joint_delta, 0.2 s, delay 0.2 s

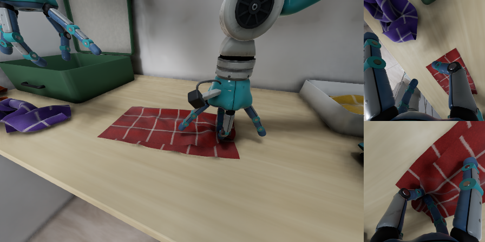R joints 96 32 -101 101 -87 63 -92, 405 -66 823, 0 0 -100, 100 -4 0, 2, tips 0 -9 122, 90 0 114, 0 6 121, -88 0 115. L joints 95 74 -87 109 -77 81 54, 443 291 971, 1 0 -100, 100 0 1, 44, tips 0 29 123, 96 0 108, 0 -28 123, -96 0 108. Torso joints 402. Base. Head 4 34. Camera 166 6 1012, 83 6 -56, 7 -100 0

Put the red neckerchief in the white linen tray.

R499500497513492497515527t500489501i507500495m500514502r492500493 L500500500500500500500501i500500500m500500500r500500500 E500499
